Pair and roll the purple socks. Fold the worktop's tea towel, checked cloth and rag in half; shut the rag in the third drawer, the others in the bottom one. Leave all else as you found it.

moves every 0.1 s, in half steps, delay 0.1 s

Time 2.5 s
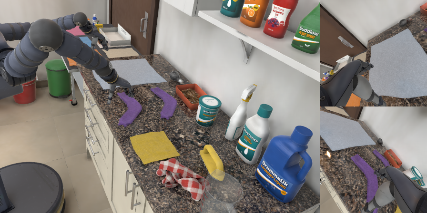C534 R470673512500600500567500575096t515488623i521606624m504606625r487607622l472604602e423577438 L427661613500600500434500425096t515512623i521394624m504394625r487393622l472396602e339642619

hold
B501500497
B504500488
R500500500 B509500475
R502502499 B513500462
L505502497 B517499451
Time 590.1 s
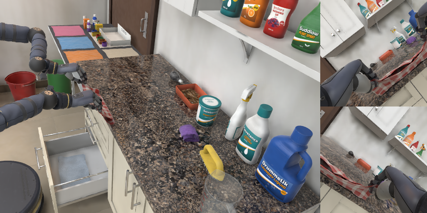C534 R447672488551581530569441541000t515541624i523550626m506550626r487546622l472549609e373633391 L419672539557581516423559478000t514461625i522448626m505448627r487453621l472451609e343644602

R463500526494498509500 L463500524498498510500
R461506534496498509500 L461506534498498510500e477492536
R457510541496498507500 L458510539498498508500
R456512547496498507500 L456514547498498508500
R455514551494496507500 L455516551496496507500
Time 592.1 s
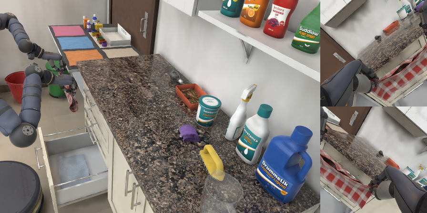C534 R404689539524595520577469555000t515541624i523550626m506551627r487546622l472549609e389679441 L376688590531595509412532466000t514460625i522448626m505448627r487453621l472451609e287640639

R494502509 L494504509
L500500498
hold
hold
hold
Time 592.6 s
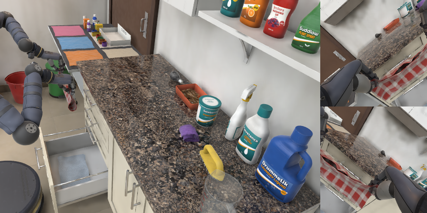C534 R403689540524595520577469555000t515541624i523550626m506551627r487546622l472549609e389680443 L375689592530595509411531466000t514460625i522448626m505448627r487453621l472451609e285640640

R500500502 L500500502
hold
hold
hold
hold
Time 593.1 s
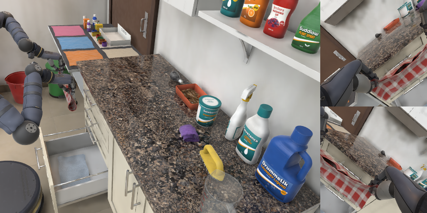C534 R403689540524595520577469555000t515541624i523550626m506551627r487546622l472549609e389680443 L375689592530595509412531466000t514460625i522448626m505448627r487453621l472451609e285640640

hold
R500502500 L500504500
R500510500e500510500 L500510500e500506500
R500518500e502520500 L500518500e500514500
R500524500e502526500 L500524500e500524500
R500530500e502532500 L500530500e500530500
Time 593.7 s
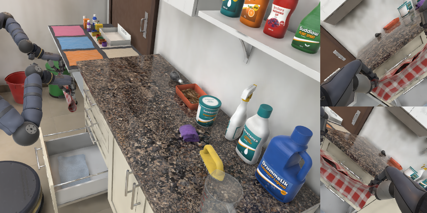C534 R403691540524595520577469555000t515541624i523550626m506551627r487546622l472549609e389682443 L375691592530595509411531466000t514460625i522448626m505448627r487453621l472451609e285642640

R498536500e500538500 L500536500e500538500
R498544500e498542500 L500542500e500542500
R500550500e497544497 L500550500e500546500
R500550500e497544497 L500550500e500546500
R500544498e499542498 L500544500e500542500
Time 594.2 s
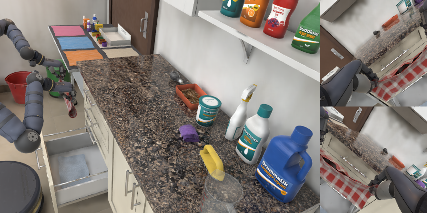C534 R403702541524595520577469555000t515541624i523550626m506551627r487546622l472549609e389692443 L375702592530595509412531466000t514460625i522448626m505448627r487453621l472451609e285652640

R500542498e500542500 L498542500e500542500
R500544500e500544500 L498544500e500544500
R500540500e501542502 L500542500e500542500
R500540500e501542502 L500540500e500542500
R500544500e500544500 L500544500e500546500
